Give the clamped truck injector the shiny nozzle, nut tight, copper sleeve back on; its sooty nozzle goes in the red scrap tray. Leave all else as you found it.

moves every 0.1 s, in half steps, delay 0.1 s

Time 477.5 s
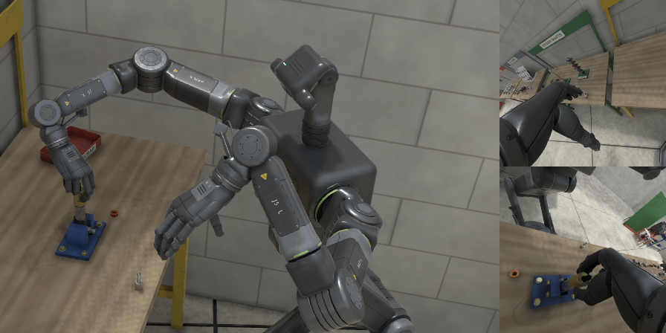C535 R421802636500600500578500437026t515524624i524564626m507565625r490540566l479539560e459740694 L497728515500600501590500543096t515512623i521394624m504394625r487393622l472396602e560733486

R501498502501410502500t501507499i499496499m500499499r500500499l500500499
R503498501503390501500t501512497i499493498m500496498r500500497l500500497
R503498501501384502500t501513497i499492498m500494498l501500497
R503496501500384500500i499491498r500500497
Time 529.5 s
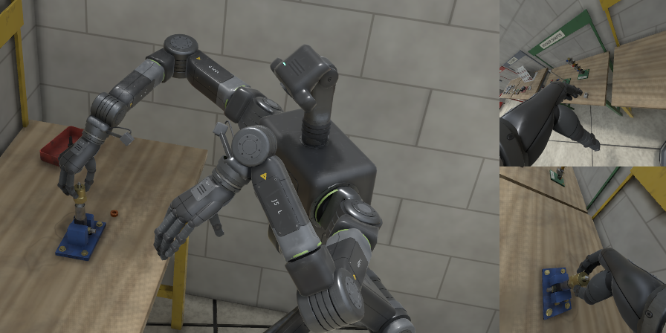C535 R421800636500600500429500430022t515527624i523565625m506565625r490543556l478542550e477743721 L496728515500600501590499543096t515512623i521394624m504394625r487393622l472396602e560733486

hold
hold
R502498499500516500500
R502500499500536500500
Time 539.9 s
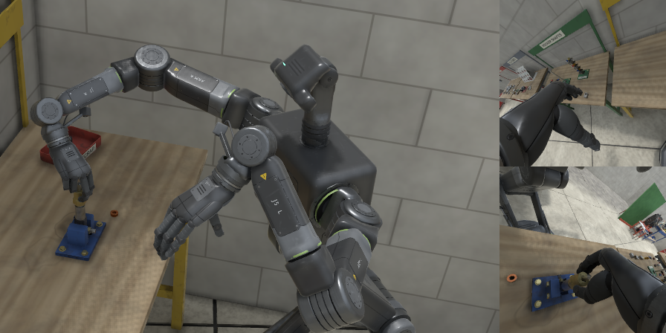C535 R421802636500600500571500430022t516527625i524564625m507564626r490543556l478542551e460740696 L496728515500600501590499543096t515512623i521394624m504394625r487393622l472396602e560733486

R502498499500484500500t500506499i499497499m500497499
R502498499500462500500t500499500i500501500m501500500
R502498499501432502500m501501500
R503498501501404502500t500498500i500501500m500502500
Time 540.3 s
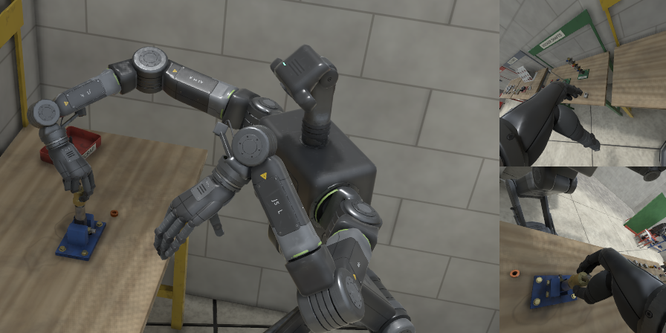C535 R421802636500600500581500441024t516526625i524565626m507565626r490543556l478542551e459740693 L496728516500600501590499543096t515512623i521394624m504394625r487393622l472396602e560733487

R503498501501384502500t500498500i500502500m500503500e472498406
R503498501502376499500t500497500i500503500m500503500
R503498501502374499500t500498500
R503496501502374499500t499500500i500502500m500502500r500499501l500499501
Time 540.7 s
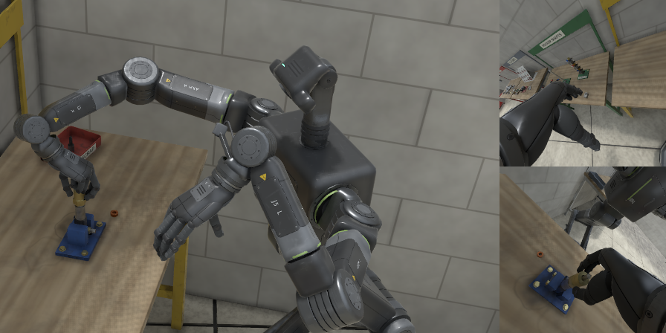C535 R421802636500600500599500511030t516523625i524568626m507568626r490543556l478542551e455740678 L496728515500600501590499543096t515512623i521394624m504394625r487393622l472396602e560733487

R503496501502376499500r500499502e502476465
R503496501501376502500r500498506l501498505
R501498502501374502500t500501500r500499504l501499503
R501500502500376500500m500499500r500498504l501499506
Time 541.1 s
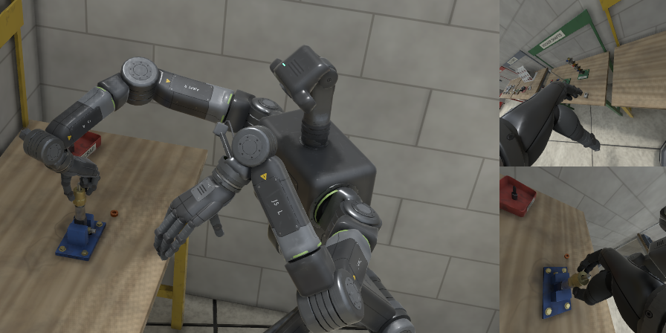C535 R421802636500600500559501580031t515524625i524569626m507570626r490541560l478540554e454736671 L496728515500600501590499543096t515512623i521394624m504394625r487393622l472396602e560733487

R501498502502376499500r500498503e512470530
R501496502502376499500r500499503l500499504
R502498504500376500500r500500502
R503498501500378500500e524480574
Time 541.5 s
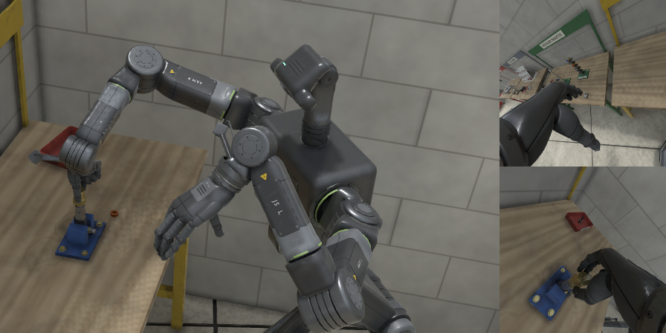C535 R421801636500600500481500598030t515524625i524570626m507569626r490539564l479539559e457731677 L496728515500600501590499543096t515512623i521394624m504394625r487393622l472396602e561733486

R503498501500376500500r500501501
R503498501500378500500r500501501e532512598
R503498501500378500500r500501501
R501498502500376500500r500500501
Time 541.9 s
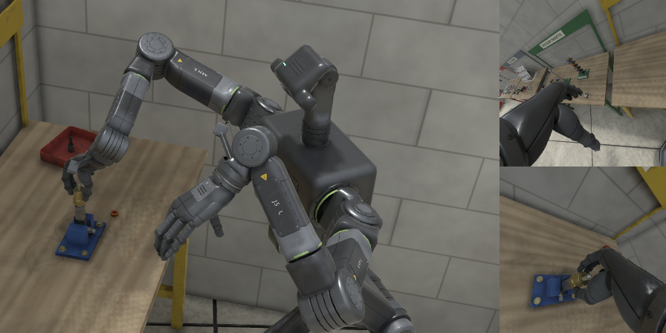C535 R421802636500600500416500554030t515524625i524570626m507569626r490540565l478539559e462729692 L497728515500600501590499543096t515512623i521394624m504394625r487393622l472396602e561733486

R501496502500378500500
R502498504500382500500
R501496502498392501500
R501498502498400501500
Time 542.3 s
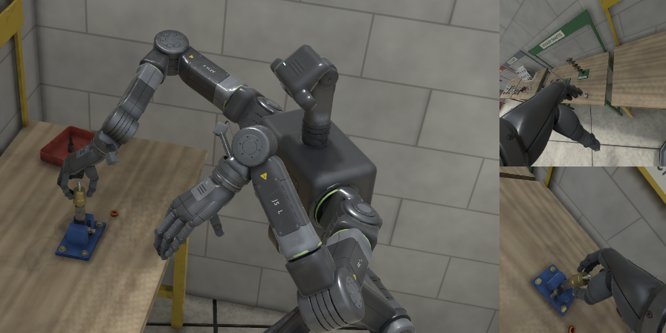C535 R422802636500600501402501478030t515524625i524570626m507569626r490540566l478539560e471736712 L496728515500600501590499543096t515512623i521394624m504394625r487393622l472396602e560733486

R498498501498410501500
R498498501498430501500
R498498501498462501500
hold
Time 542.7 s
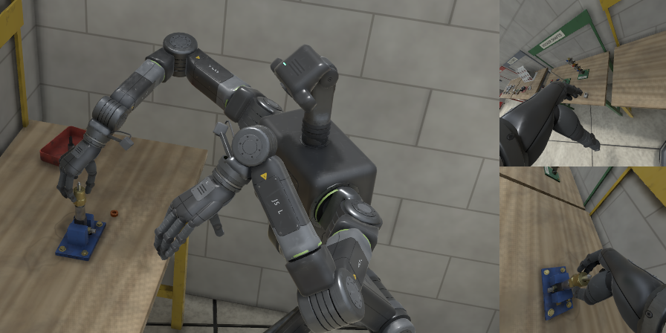C535 R421802636500600500428500431030t515524625i524570626m507569626r490540566l478539560e477741720 L496728516500600501590499543096t515512623i521394624m504394625r487393622l472396602e560733486

hold
hold
R502498499502502499500t500506500i500494500m500494500
R502498499502506499500
R502498499500510500500t500506500i500494500m500494500
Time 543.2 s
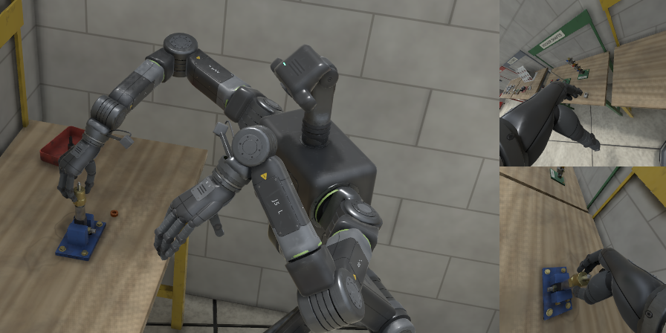C535 R421802636500600500429500430025t515526625i524567626m507566626r490540566l478539560e477742721 L496728515500600501590499543096t515512623i521394624m504394625r487393622l472396602e560733486

R502498499500520500500t500503499i499498499m500497499
R503498501500546500500t501508498i499496499m499495498r500500499l501500499e490518494
R503498501500574500500t502514496i499494498m499493496r500500497l501500497
R503498501500598500500t502517495i499492498m499491496
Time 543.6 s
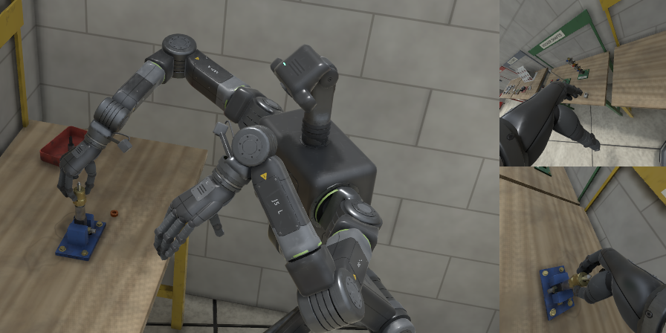C535 R421802636500600500416500446023t515527625i524565626m506566626r490540565l479539559e476742720 L496728515500600501590499543096t515512623i521394624m504394625r487393622l472396602e560733486

R502498499500610500500t502515496r500500497l501500497
R502498499500616500500t501513497i499493498m500491497r500500497l501500497
R502498499500616500500t501514496i498492498r500500497
R502498499500616500500r500500497l500500498e445478398
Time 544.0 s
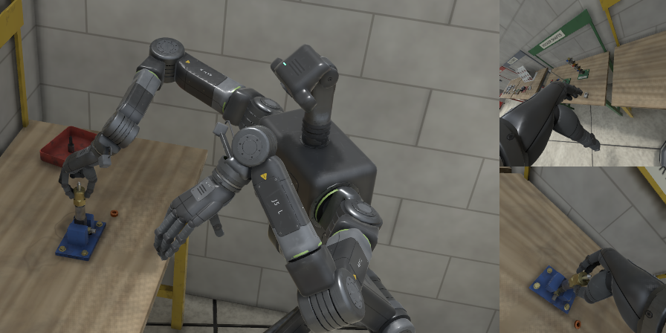C535 R421802636500600500401500513022t515528625i524564626m506566626r490540561l480539555e468741710 L496728515500600501590499543096t515512623i521394624m504394625r487393622l472396602e561733486

R502498499502620499500t502515496r500500497l500500498
R503498501502620499500i499493498l500501498e460484399
R503498501502618499500e470474402
R503498501500618500500t503514496r499501499l500501499e479468407
